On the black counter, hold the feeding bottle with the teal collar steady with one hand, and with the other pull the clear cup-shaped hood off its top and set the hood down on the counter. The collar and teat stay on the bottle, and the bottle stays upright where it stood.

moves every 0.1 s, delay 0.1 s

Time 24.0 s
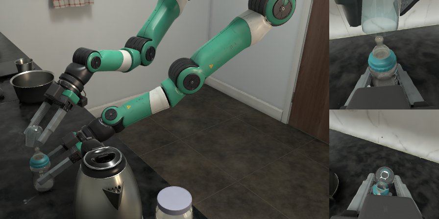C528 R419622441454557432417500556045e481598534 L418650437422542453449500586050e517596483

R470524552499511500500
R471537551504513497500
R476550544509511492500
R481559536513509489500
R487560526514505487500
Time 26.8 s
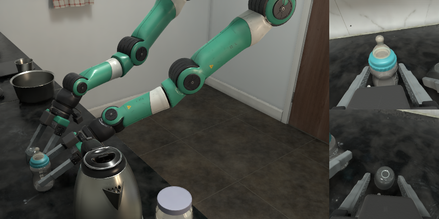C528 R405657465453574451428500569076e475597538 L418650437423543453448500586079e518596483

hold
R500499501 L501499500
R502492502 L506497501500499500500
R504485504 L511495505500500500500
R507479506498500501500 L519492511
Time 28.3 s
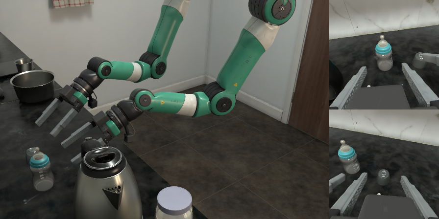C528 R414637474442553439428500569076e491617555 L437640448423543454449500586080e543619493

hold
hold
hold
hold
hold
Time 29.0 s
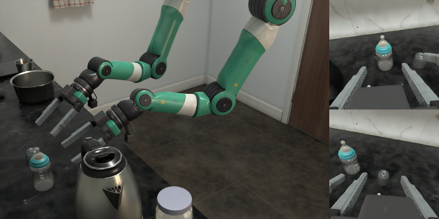C528 R414637474441553439428500569076e491617555 L437640448423543454448500586080e543619493

done
